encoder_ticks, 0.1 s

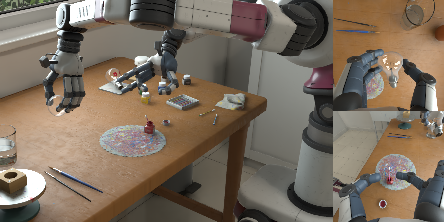R joints 89 3 84 72 -48 -41 22, 511 244 128, -27 81 -52, 95 31 0, 32, tips 0 -26 129, 23 103 129, 0 24 131, -23 98 133. L joints 125 54 49 77 94 76 19, 621 514 147, 0 26 -97, 100 -1 0, 53, tips 0 39 145, 23 -20 146, 0 -31 147, -23 -21 145. Torso joints 148. Camera -349 1394 717, 52 -75 -41, -81 -59 4
3061,2082,3008,2865,1502,1586,2304,32,0,-26,129,23,103,129,0,24,131,-23,98,133,3474,2659,2604,2920,3116,2914,2263,53,0,39,145,23,-20,146,0,-31,147,-23,-21,145,148

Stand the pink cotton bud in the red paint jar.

3065,2124,3003,2906,1506,1588,2298,32,0,-26,129,23,102,129,0,24,131,-23,102,129,3487,2670,2595,2985,3104,2917,2338,39,0,30,143,23,-20,146,0,-16,143,-23,-19,145,148
